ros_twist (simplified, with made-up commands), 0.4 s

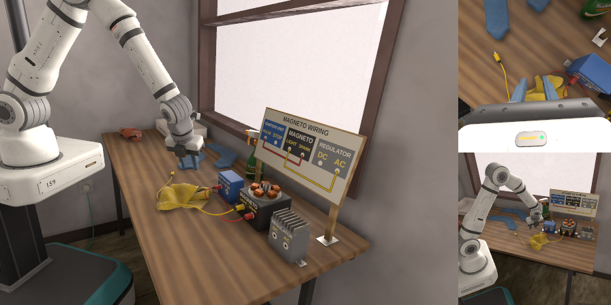R 523 180 97, 1 39 -92, 100 -3 0, 33. Base. Camera 863 -562 449, -25 90 -35, 96 28 5

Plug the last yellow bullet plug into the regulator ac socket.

twist: {linear: {x: -0.158, y: 0.101, z: -0.027}, angular: {x: 0.03, y: 0.00, z: 0.65}}
gripper: {position: 0.036}
cmd_vel: {linear: {x: 0.000, y: 0.000}, angular: {z: 0.000}}
